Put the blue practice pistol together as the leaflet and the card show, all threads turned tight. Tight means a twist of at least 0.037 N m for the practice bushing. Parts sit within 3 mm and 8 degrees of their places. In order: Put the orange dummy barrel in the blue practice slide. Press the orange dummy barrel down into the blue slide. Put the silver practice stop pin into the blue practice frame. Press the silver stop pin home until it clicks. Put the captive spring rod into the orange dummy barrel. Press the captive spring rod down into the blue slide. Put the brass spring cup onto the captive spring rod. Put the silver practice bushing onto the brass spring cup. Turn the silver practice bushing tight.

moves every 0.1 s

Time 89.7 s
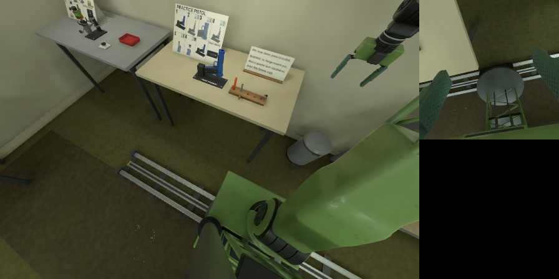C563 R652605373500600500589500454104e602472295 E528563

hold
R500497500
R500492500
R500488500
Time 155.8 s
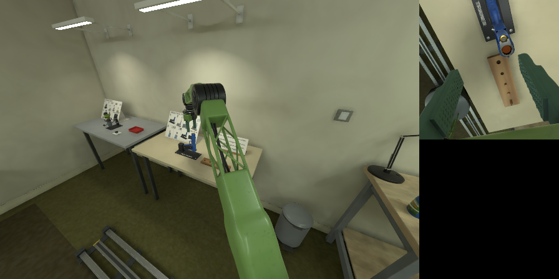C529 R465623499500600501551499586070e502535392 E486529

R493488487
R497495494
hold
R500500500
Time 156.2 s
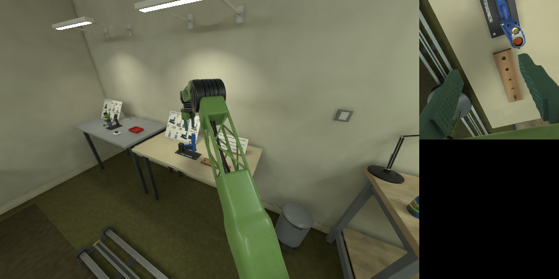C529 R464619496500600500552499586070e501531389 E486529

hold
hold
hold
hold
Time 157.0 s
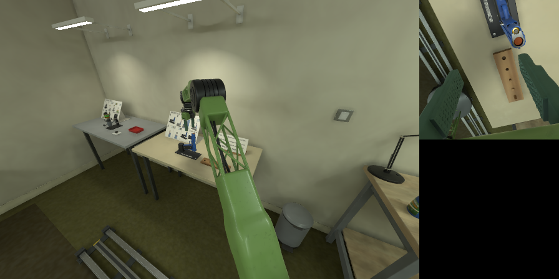C529 R464619496500600500552500586070e501531389 E486529

hold
hold
hold
hold
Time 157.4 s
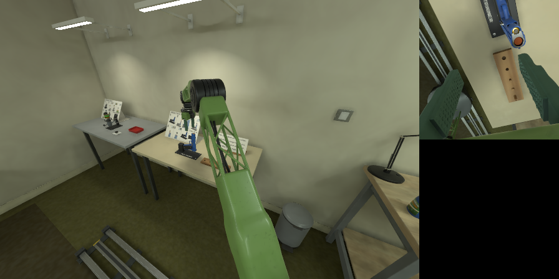C529 R464619496500600500552500586070e501531389 E486529

done
